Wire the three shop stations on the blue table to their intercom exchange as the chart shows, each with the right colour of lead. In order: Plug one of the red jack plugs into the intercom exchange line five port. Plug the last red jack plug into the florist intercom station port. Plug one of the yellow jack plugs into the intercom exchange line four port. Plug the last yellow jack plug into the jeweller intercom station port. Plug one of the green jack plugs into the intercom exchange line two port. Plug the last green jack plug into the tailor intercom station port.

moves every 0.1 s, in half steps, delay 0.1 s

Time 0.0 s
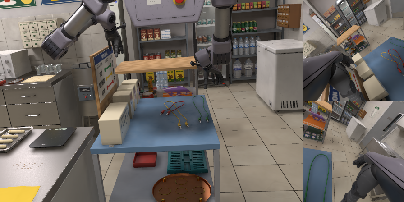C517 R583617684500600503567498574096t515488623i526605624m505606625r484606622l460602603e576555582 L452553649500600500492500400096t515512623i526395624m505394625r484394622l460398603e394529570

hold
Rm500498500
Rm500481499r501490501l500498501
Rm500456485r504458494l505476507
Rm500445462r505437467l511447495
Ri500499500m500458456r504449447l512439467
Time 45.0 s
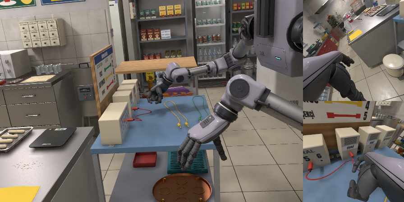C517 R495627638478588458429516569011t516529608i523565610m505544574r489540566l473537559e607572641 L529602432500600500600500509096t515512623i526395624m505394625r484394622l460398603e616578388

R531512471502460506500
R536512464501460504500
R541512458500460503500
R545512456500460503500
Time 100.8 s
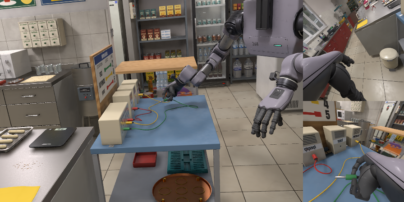C517 R511632666458589479464505593000t512535608i522555609m505545563r488543555l472540551e602574705 L592602476500600500587500549096t515512623i526395624m505394625r484394622l460398603e689578472

R433496575498540501500
R430498575500540503500
R433502565501538502500
R435510557500538500500
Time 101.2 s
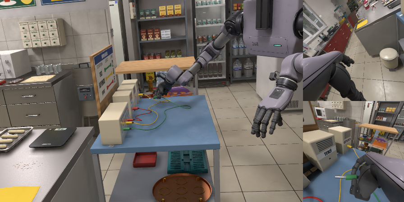C517 R496631681453588490491506599000t512535608i522555610m505545563r488543555l472540551e590570705 L592602476500600500587500549096t515512623i526395624m505394625r484394622l460398603e689578472

R441522538500538500500
R446532521501536502500
R458532503501528502500
R470528499500520500500
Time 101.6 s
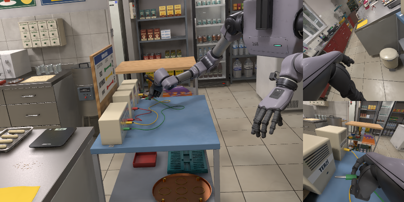C517 R484636689452588502517507598000t512535608i522555610m505545563r488543555l472540551e582586690 L592602476500600500587500549096t515512623i526395624m505394625r484394622l460398603e689578472

R484516499500512500500
Rt510523485i499478483
Rt510519489i499482487m500501499l500500499
R502500499t509515492i499486491m500501498r500501499l500501499
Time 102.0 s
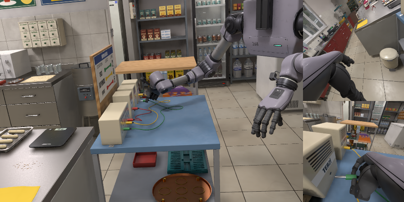C517 R481638689452588505524507597000t513535608i522555610m505545563r488543555l472540551e578592680 L592602476500600500587500549096t515512623i526395624m505394625r484394622l460398603e689578472

Rt508512494i499488493
Rm500499500
Ri499488492m500500501r500500501l500499501
hold
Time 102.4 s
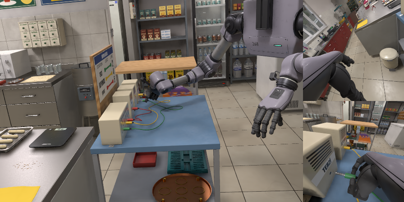C517 R481638689452588506524507597002t517533608i522555610m505545561r488544555l472541550e578592680 L592602476500600500587500549096t515512623i526395624m505394625r484394622l460398603e689578472

hold
hold
hold
hold
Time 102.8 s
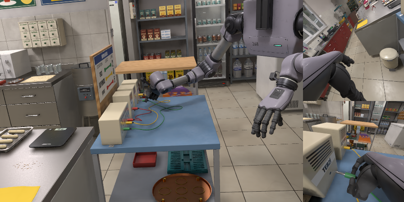C517 R482638689452588506524507597002t518534608i522556611m505546562r488544556l472540551e578592680 L592602476500600500587500549096t515512623i526395624m505394625r484394622l460398603e689578472

R496500501500494497500t502513494i499487491r500499500
R491498501501488494500
R487498502500490493500
R486498500499494496500
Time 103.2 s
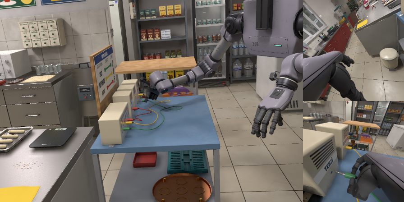C517 R481638689454589504519506598002t518534608i522556610m505546562r488543556l472540551e578591680 L592602476500600500587500549096t515512623i526395624m505394625r484394622l460398603e689578472

R484500499
R483500500
R478500501
R473498500500502500500
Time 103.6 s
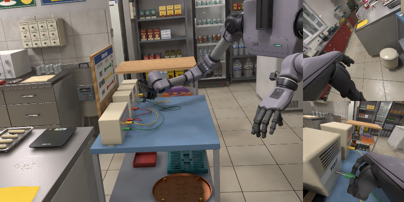C517 R477638689455589503518506598002t518534608i522556610m505546562r488543556l472540551e575591679 L592602476500600500587500549096t515512623i526395624m505394625r484394622l460398603e689578472

R471498501500506500500
R470496499500508500500i499486490
R467494499500508500500t503516492i499484488
R466494500t504519491i499482487
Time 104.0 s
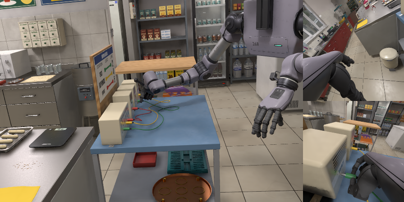C517 R473638689457590504522506597002t516534608i522556610m505546562r488543556l472540551e570592673 L592602476500600500587500549096t515512623i526395624m505394625r484394622l460398603e689578472

R461492501501504502500t505521490i498480485
R457490499501506502500t507523488i499478483
R469492498t507525486i498476481
Rt506524486
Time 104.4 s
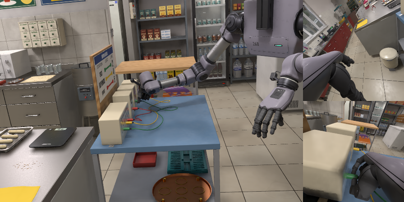C517 R469638690457590507527505596001t513535607i522556609m505546562r488543556l472540551e564592667 L593602476500600500587500549096t515512623i526395624m505394625r484394622l460398603e689578472

R483494500500492503500
R488496501500486503500t507523487
R493498500500488503500
hold
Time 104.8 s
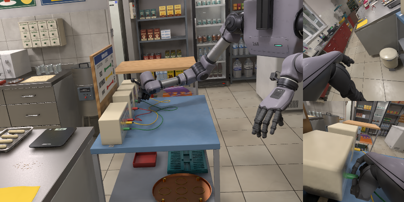C517 R469638690456590505522505597000t512535607i522556610m505546562r488543556l472540551e565592668 L592602476500600500587500549096t515512623i526395624m505394625r484394622l460398603e689578472

hold
hold
R494498499t504512494i499486491
R497498500t500501500i500499500
R500500500t500499500i500501500
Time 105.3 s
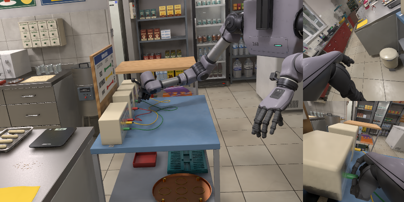C517 R469638690456590505521506598001t512535607i522556610m505546562r488543556l472540551e566592669 L592602476500600500587500549096t515512623i526395624m505394625r484394622l460398603e689578472

R503498500
R509490499t500500499i500501500
R516476498t500499500
R526458499t500495500i500505499m500500501
